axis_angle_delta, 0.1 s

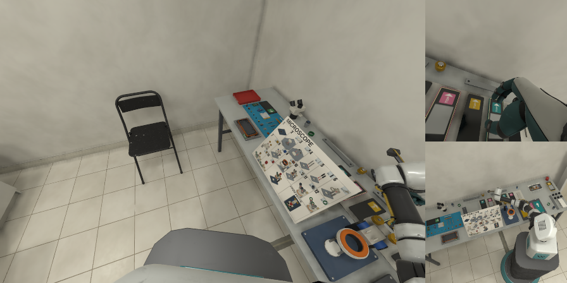R 381 -688 174, 0 0 -100, 7 -100 0, 42, tips 15 18 125, 24 75 125, 6 75 125, -10 40 66, -21 39 59. Base. Camera 69 2 783, 65 7 -76, 10 -99 0

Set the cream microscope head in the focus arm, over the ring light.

position: -0.1 0.0 0.0; thumb: 0.0 0.0 0.0; index: 0.0 0.0 0.0; middle: 0.0 0.0 0.0; ring: 0.0 0.0 0.0; little: 0.0 0.0 0.0
base: 4.6 1.1 0.2
